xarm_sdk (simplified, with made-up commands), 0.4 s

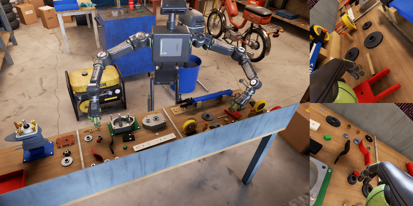R 578 -501 91, 0 1 -100, 100 4 0, 52, tips 15 14 124, 23 80 125, 6 80 125, -10 40 66, -22 39 60. L 441 467 62, 0 -1 -100, -49 87 -1, 67, tips 15 -6 125, 24 -87 126, 6 -87 125, -10 -41 66, -21 -39 59. Base. Camera 1603 -187 1089, -77 4 -64, 4 100 1
right.set_servo_cartesian([577.9, -501.3, 91.3, -180.0, -0.3, 92.3])
right.set_gripper_position(457)
right.move_thumb(14.7, 13.5, 124.1)
right.move_index(23.3, 80.3, 125.5)
right.move_middle(6.1, 79.9, 124.9)
right.move_ring(-10.0, 40.0, 66.2)
right.move_little(-21.6, 39.2, 59.8)
left.set_servo_cartesian([440.7, 466.6, 61.6, -179.6, 0.1, -150.4])
left.set_gripper_position(589)
left.move_thumb(14.6, -5.8, 124.7)
left.move_index(24.0, -87.4, 125.8)
left.move_middle(6.4, -87.4, 125.3)
left.move_ring(-9.9, -40.6, 65.7)
left.move_little(-21.2, -39.4, 59.2)
base.move(0.0, 0.0, 0.0)

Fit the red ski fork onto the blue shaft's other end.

right.set_servo_cartesian([578.5, -501.3, 90.9, -180.0, -0.4, 92.3])
right.set_gripper_position(460)
right.move_thumb(14.7, 13.2, 124.2)
right.move_index(23.3, 80.5, 125.5)
right.move_middle(6.0, 80.1, 124.9)
right.move_ring(-10.1, 40.0, 66.4)
right.move_little(-21.3, 39.2, 59.9)
left.set_servo_cartesian([449.8, 461.8, 23.7, -179.7, 0.0, -151.0])
left.set_gripper_position(594)
left.move_thumb(14.7, -5.8, 124.7)
left.move_index(23.9, -88.0, 125.8)
left.move_middle(6.4, -87.9, 125.2)
left.move_ring(-10.0, -40.7, 65.5)
left.move_little(-20.9, -39.5, 59.2)
base.move(0.1, 0.0, 0.0)
